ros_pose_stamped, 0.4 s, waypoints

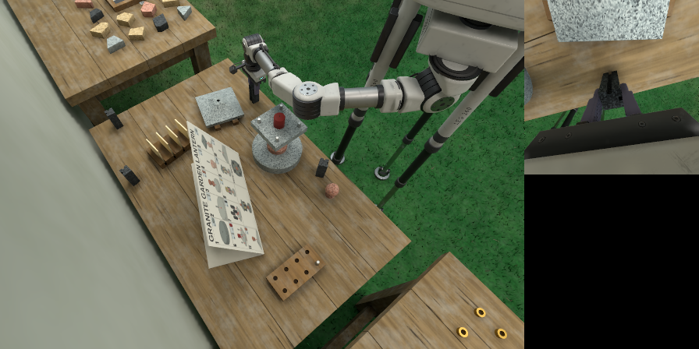R 167 -610 73, 0 -1 -100, -55 -84 0, 32. Base. Camera 1000 -212 1042, -42 -18 -89, -40 92 0
pose: {position: {x: 0.1674, y: -0.6104, z: 0.0734}, orientation: {x: 0.958, y: -0.286, z: 0.002, w: 0.003}}
gripper: {position: 0.0318}
base: {forward: 0.0000, left: 0.0000, turn_left: 0.000}

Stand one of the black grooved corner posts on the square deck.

pose: {position: {x: 0.1679, y: -0.6093, z: 0.0874}, orientation: {x: 0.958, y: -0.286, z: 0.000, w: 0.001}}
gripper: {position: 0.0000}
base: {forward: -0.0001, left: -0.0002, turn_left: 0.000}
